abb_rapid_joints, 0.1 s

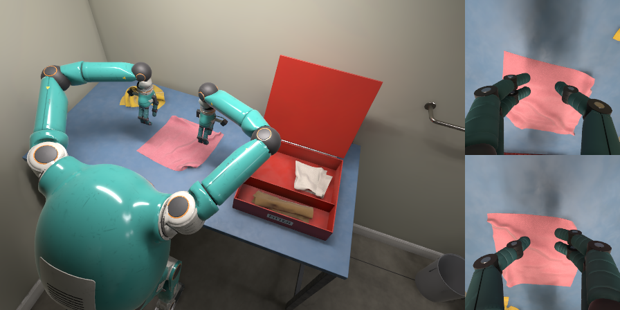R joints 124 61 -87 101 -71 85 65, 489 -125 125, -3 1 -100, -100 0 3, 36, tips 0 -27 146, 12 26 146, -12 26 147. L joints 116 62 -77 102 -75 91 65, 489 140 127, -2 -1 -100, 100 0 -2, 36, tips 0 27 146, 12 -26 147, -12 -26 147. Torso joints 416. Base. Camera -246 -440 1053, 59 16 -79, 35 -94 7
T_ROB_R: MoveAbsJ [123.5,60.7,-87.2,100.5,-70.6,85.3,64.6], vmax, fine, tool0;
T_ROB_R: g_MoveTo 36.0;
T_ROB_R: Set_thumb [0.0,-27.2,145.5];
T_ROB_R: Set_index [11.5,26.0,146.4];
T_ROB_R: Set_middle [-11.5,25.9,146.6];
T_ROB_L: MoveAbsJ [116.0,62.4,-76.9,101.7,-74.9,91.1,65.0], vmax, fine, tool0;
T_ROB_L: g_MoveTo 36.2;
T_ROB_L: Set_thumb [0.0,27.5,145.5];
T_ROB_L: Set_index [11.5,-26.1,146.9];
T_ROB_L: Set_middle [-11.5,-25.6,146.7];
Set_torso [415.9];
Set_base [0.0,0.0,0.0];

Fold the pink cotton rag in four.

T_ROB_R: MoveAbsJ [122.3,60.1,-87.8,100.9,-71.9,83.7,66.1], vmax, fine, tool0;
T_ROB_R: g_MoveTo 36.2;
T_ROB_R: Set_thumb [0.0,-27.6,145.0];
T_ROB_R: Set_middle [-11.5,25.3,146.7];
T_ROB_L: MoveAbsJ [114.7,61.0,-77.5,100.5,-76.2,90.4,63.3], vmax, fine, tool0;
T_ROB_L: g_MoveTo 36.5;
T_ROB_L: Set_thumb [0.0,27.3,145.5];
T_ROB_L: Set_index [11.5,-26.1,146.6];
T_ROB_L: Set_middle [-11.5,-26.2,146.7];
Set_base [0.0,-0.1,0.0];
